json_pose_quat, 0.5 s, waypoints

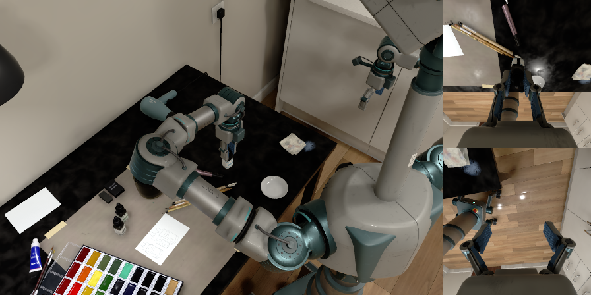R 419 -399 203, -1 1 -100, 30 -95 -1, 96. L 465 132 177, -1 1 -100, 37 -93 -1, 25. Camera -254 540 1197, 56 -30 -77, -47 -88 0
{"right": {"position": [0.419, -0.399, 0.203], "rotation": [0.004, -0.988, -0.152, 0.004], "gripper": 0.096}, "left": {"position": [0.465, 0.132, 0.177], "rotation": [0.005, -0.982, -0.188, 0.004], "gripper": 0.025}}

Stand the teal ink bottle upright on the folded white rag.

{"left": {"position": [0.501, -0.055, 0.175], "rotation": [0.002, -0.985, -0.174, 0.004], "gripper": 0.012}}
